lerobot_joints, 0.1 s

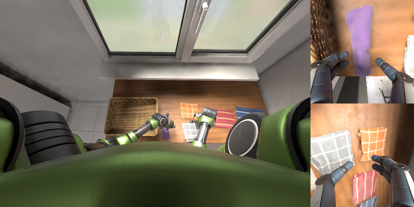R joints 27 -23 106 -9 -99 -27, 300 -327 143, 37 -1 -93, 93 0 37, 44, tips 0 -31 145, 12 30 146, -12 30 146. L joints -53 -6 77 38 -47 116, 259 -95 70, -1 0 -100, -11 -99 0, 63, tips 0 40 146, 12 -39 147, -12 -39 146. Torso joints 824. Base. Head 0 69. Camera 87 0 1054, 36 0 -93, 0 -100 0
{"right_j1.pos": 27.0, "right_j2.pos": -22.5, "right_j3.pos": 105.5, "right_j4.pos": -8.7, "right_j5.pos": -98.9, "right_j6.pos": -26.8, "right_grip.pos": 35, "right_thumb_x.pos": 0.0, "right_thumb_y.pos": -30.9, "right_thumb_z.pos": 145.2, "right_index_x.pos": 11.5, "right_index_y.pos": 29.9, "right_index_z.pos": 146.3, "right_middle_x.pos": -11.5, "right_middle_y.pos": 30.2, "right_middle_z.pos": 146.4, "left_j1.pos": -52.6, "left_j2.pos": -6.2, "left_j3.pos": 77.5, "left_j4.pos": 37.9, "left_j5.pos": -46.9, "left_j6.pos": 115.8, "left_grip.pos": 50, "left_thumb_x.pos": 0.0, "left_thumb_y.pos": 40.4, "left_thumb_z.pos": 145.6, "left_index_x.pos": 11.5, "left_index_y.pos": -39.4, "left_index_z.pos": 146.6, "left_middle_x.pos": -11.5, "left_middle_y.pos": -38.9, "left_middle_z.pos": 146.3, "t1.pos": 824.3, "forward.pos": 0.0, "left.pos": 0.0, "turn_left.pos": 0.0, "pan.pos": 0.0, "tilt.pos": 68.7}

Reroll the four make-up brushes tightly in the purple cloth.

{"right_j1.pos": 27.0, "right_j2.pos": -22.5, "right_j3.pos": 105.6, "right_j4.pos": -8.7, "right_j5.pos": -98.9, "right_j6.pos": -26.8, "right_grip.pos": 35, "right_thumb_x.pos": 0.0, "right_thumb_y.pos": -31.1, "right_thumb_z.pos": 145.3, "right_index_x.pos": 11.5, "right_index_y.pos": 30.9, "right_index_z.pos": 146.2, "right_middle_x.pos": -11.5, "right_middle_y.pos": 30.3, "right_middle_z.pos": 146.4, "left_j1.pos": -52.9, "left_j2.pos": -6.3, "left_j3.pos": 76.2, "left_j4.pos": 37.5, "left_j5.pos": -44.4, "left_j6.pos": 117.3, "left_grip.pos": 50, "left_thumb_x.pos": 0.0, "left_thumb_y.pos": 40.7, "left_thumb_z.pos": 145.6, "left_index_x.pos": 11.5, "left_index_y.pos": -39.3, "left_index_z.pos": 146.6, "left_middle_x.pos": -11.5, "left_middle_y.pos": -38.9, "left_middle_z.pos": 146.3, "t1.pos": 824.3, "forward.pos": 0.0, "left.pos": -0.2, "turn_left.pos": 0.0, "pan.pos": -0.1, "tilt.pos": 68.7}
